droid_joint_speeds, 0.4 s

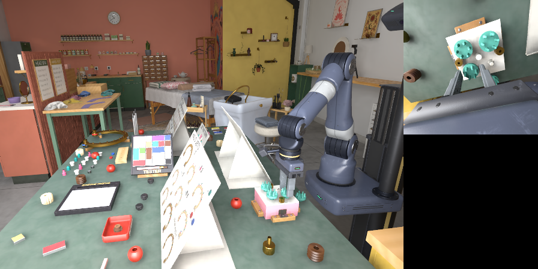R joints -37 27 88 0 65 33, 405 259 91, 0 0 -100, 7 -100 0, 42. Torso joints 411. Base. Camera 736 997 547, -6 -95 -31, -100 7 -3

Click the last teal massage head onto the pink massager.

[0.00, -0.43, 0.40, 0.00, 0.03, 0.00, 0.62, 0.000, 0.000, 0.000, 0.000]
